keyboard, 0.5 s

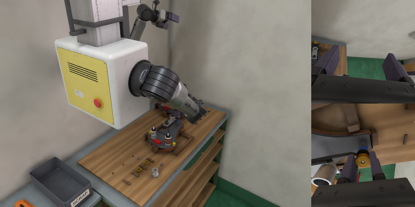R 136 819 1251, 0 100 0, 64 0 77, 29. L 85 281 1381, 84 39 39, 54 -49 -68, 94. Base. Camera 972, -1 51 86, 100 1 0

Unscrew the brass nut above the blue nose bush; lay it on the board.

R> q59 x13
